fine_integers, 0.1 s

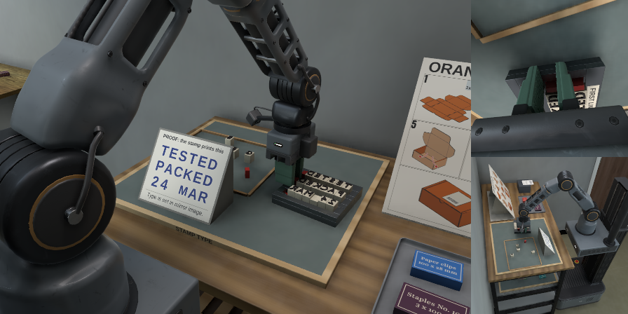R 520 -78 47, -1 0 -100, 100 -9 -1, 19. Base. Camera -141 -353 469, 75 45 -47, 52 -86 0
51977,-7787,4681,-23183,-21170,84,1909,0,0,0

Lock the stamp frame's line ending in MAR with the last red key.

51950,-7407,6263,-22953,-21423,82,1909,1,0,-3
